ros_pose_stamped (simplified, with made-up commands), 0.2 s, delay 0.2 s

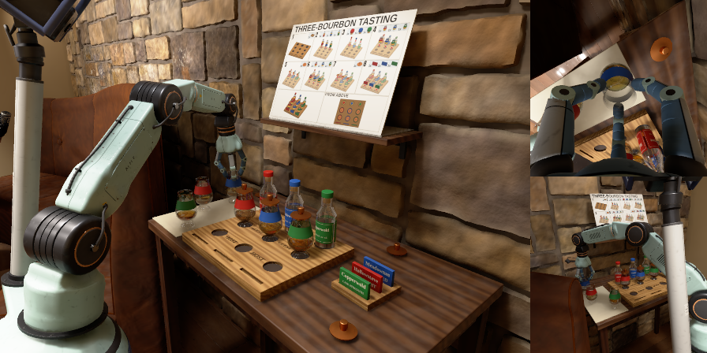R 553 287 111, 12 0 -99, 50 -87 6, 42, tips 0 -29 147, 25 15 147, -25 14 146. Base. Camera -148 -772 486, 60 75 -29, 78 -63 -1
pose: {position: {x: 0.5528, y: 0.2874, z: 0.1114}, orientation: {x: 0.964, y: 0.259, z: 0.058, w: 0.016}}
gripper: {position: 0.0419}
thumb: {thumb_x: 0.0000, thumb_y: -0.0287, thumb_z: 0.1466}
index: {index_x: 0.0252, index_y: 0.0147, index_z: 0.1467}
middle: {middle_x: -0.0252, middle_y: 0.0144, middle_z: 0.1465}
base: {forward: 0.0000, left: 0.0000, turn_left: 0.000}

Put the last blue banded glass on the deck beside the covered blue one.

pose: {position: {x: 0.5219, y: 0.2603, z: 0.1690}, orientation: {x: 0.964, y: 0.259, z: 0.059, w: 0.016}}
gripper: {position: 0.0270}
thumb: {thumb_x: 0.0000, thumb_y: -0.0182, thumb_z: 0.1432}
index: {index_x: 0.0121, index_y: 0.0059, index_z: 0.1415}
middle: {middle_x: -0.0134, middle_y: 0.0079, middle_z: 0.1421}
